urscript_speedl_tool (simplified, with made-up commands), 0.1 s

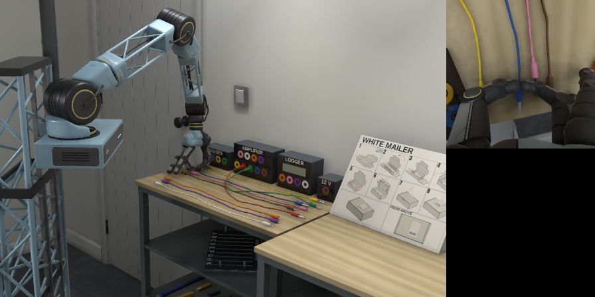R -107 749 2395, 1 98 -19, -84 -9 -54, 0, tips 0 -13 158, 30 116 164, 0 8 160, -30 114 166. Base. Camera 757, 0 26 97, 100 -1 0

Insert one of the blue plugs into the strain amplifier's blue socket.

speedl(in_tool([0.046, 0.024, -0.106, -0.02, 0.00, 0.09]), a=5)
rq_move(255)
set_thumb([0.000, 0.006, -0.010])
set_index([0.000, 0.000, 0.000])
set_middle([0.000, 0.000, 0.000])
set_ring([0.000, 0.000, 0.000])
set_base([0.000, 0.000, 0.00])
